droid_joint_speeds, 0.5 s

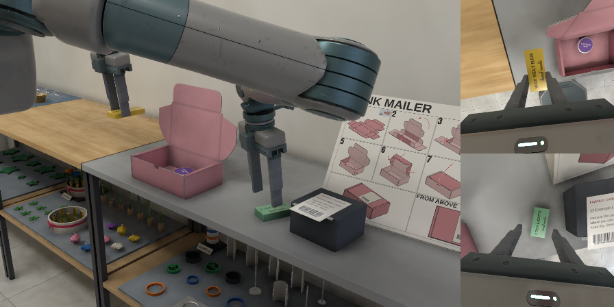R joints 65 55 -87 116 -119 79 -94, 536 -304 57, 14 -5 -99, -37 -93 0, 76. L joints 100 43 -115 129 75 -71 85, 502 199 171, 15 0 -99, -5 -100 -1, 41. Torso joints 760. Base. Camera -244 -878 492, 71 62 -33, 66 -75 1

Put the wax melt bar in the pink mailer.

[0.01, 0.00, -0.02, 0.01, 0.00, -0.01, 0.01, 0.41, -0.25, -0.54, 0.04, -0.31, -0.13, 0.00, 0.38, 0.70, 0.003, 0.000, 0.000, 0.000]
